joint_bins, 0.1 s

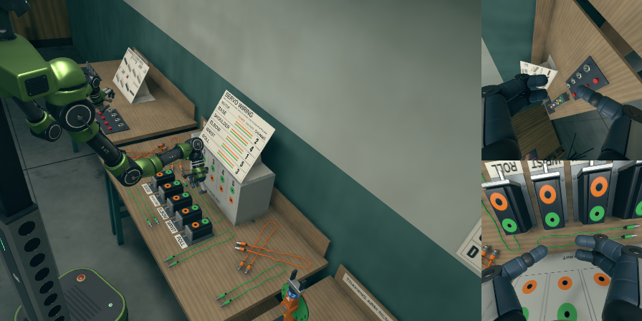R joints 10 21 74 -38 -102 -84, 565 -371 169, 1 2 -100, 38 93 3, 38, tips 0 -28 130, 12 26 131, -12 26 131. L joints 16 15 101 -2 -100 -2, 665 393 319, 80 23 -56, -55 -11 -83, 39, tips 0 29 130, 12 -27 131, -12 -27 131. Torso joints 816. Base. Camera -472 -1230 1359, 69 42 -59, 59 -80 11

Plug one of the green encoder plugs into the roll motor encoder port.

130 124 135 127 134 116 51 128 131 127 128 125 128 128 125 128 128 127 129 127 129 128 55 128 126 127 128 130 128 128 130 128 128 128 128 128
